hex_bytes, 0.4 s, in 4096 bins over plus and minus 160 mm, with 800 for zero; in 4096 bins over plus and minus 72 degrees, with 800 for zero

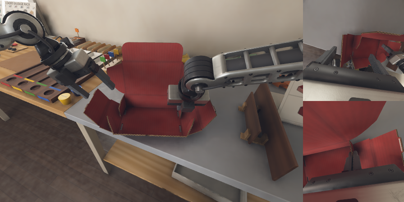R 105 335 354, 1 89 45, 100 0 -4, 2. L -171 255 347, 45 88 17, 89 -43 -12, 99. Base. Head 2 41. Camera 381, 0 65 76, 100 0 0

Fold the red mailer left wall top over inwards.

8087EE80E8098267F5FFF80E823B537D38037F91CC800800800800800
